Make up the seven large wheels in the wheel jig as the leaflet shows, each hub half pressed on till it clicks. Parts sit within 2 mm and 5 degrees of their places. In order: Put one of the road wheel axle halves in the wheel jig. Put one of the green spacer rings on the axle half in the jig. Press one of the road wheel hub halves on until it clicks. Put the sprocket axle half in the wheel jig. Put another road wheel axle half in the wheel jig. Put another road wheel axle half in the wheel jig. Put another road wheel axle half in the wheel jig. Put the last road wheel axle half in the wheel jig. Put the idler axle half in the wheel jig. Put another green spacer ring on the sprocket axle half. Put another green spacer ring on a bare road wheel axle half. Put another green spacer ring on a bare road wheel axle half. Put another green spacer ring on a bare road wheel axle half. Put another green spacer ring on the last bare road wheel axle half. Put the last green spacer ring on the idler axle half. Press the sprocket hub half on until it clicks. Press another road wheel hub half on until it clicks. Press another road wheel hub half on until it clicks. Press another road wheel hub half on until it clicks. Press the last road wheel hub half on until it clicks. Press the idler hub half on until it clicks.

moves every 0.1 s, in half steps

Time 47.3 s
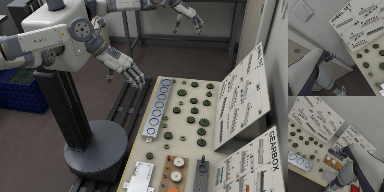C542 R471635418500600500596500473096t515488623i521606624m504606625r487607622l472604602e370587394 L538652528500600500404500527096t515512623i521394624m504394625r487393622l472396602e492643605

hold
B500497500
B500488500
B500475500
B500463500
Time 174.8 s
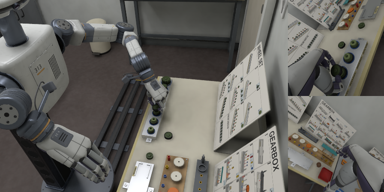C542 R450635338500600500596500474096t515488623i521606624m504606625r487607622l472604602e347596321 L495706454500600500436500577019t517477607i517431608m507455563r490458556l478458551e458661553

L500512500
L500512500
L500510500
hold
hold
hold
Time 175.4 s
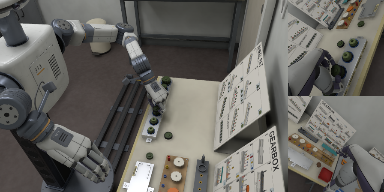C542 R450635338500600500596500474096t515488623i521606624m504606625r487607622l472604602e347596321 L495708454500600500436500577019t517477607i517431608m507455563r490458556l478458551e457662553

L500508500t501485495i503515494m500500501l501500501
L499518503t502480492i504520490r500499500
L499524503t501479491
L499530503m500500499
L499530503t501480493l500500499
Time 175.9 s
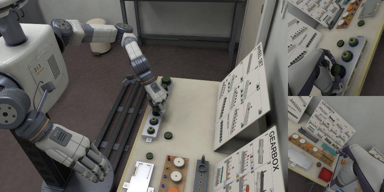C542 R449634338500600500596500474096t515488623i521606624m504606625r487607622l472604602e347596321 L495709454501600499436501577019t516477605i520431608m507455563r490457556l479458551e457663553

L499528503t502480493
hold
hold
hold
hold
L499510503t502487496i500515494
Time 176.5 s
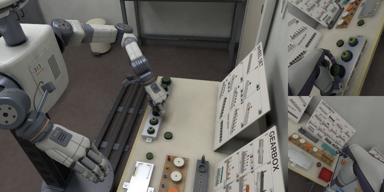C542 R449635338500600500596500474096t515488623i521606624m504606625r487607622l472604602e347596321 L495710454501600499437501577018t516476605i520431607m507455563r490457556l478458551e457663553

L499500503t500497499i499504499
L499500503t500502500i500499500
Lt500504500i501496500
Lt499505500i501496500
hold
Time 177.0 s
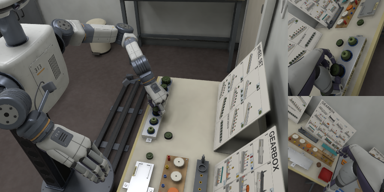C542 R450635338500600500596500474096t515488623i521606624m504606625r487607622l472604602e347596321 L495710455500600500437500577024t516480606i521427607m507455563r490457556l478458551e457663553

Lt500501500i500498500m500500501r500500501l500500501
L502496499i498499500m500501505r500502503l500501503
L501484497i497499500m500501506r500503504l501503504
L503472492500502500500i497499500m500500506r500503504l500501504
L509470473500508500500m500500506r500501505l500501502
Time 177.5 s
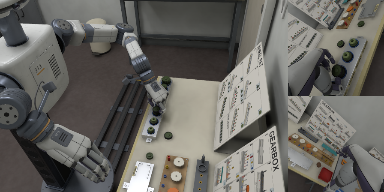C542 R450635338500600500596500474096t515488623i521606624m504606625r487607622l472604602e347596321 L495707454500600500437500578026t516481606i518425607m507456569r490460560l478461555e458662553

L517476449500516500500i499500500m500500505r500500504l500500502
L527490424500524500500r500499503
L533504408500528500500r500500502l501500502
L533522404500530500500m500500501r500500502
L531536409499530498500l500500502e530508412
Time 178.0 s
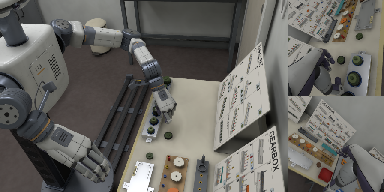C542 R450635338500600500596500474096t515488623i521606624m504606625r487607622l472604602e347596321 L502706434499600500455499589026t516481606i517425607m507456574r490460565l479461558e467663534

L524538430499522498500l500500502
L517528454499514498500
L509516478500508500500
hold
hold
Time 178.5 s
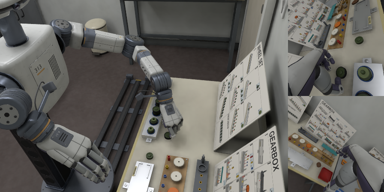C542 R450635338500600500596500474096t515488623i521606624m504606625r487607622l472604602e347596321 L507712423500600501467499594026t516481606i517425607m507456574r490460566l479461559e470664523

hold
L498512501
L498524501
L498530501
L500528500
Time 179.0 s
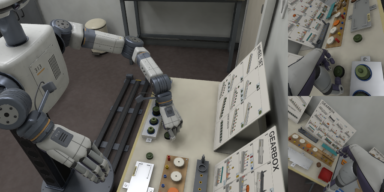C542 R450635338500600500596500474096t515488623i521606624m504606625r487607622l472604602e347596321 L506716423500600500466499594026t516481606i517425607m507456574r490460566l479461559e469666523

L500522500
L500512500t501496500i500505500
L500506500
Li500505500
Li501504500
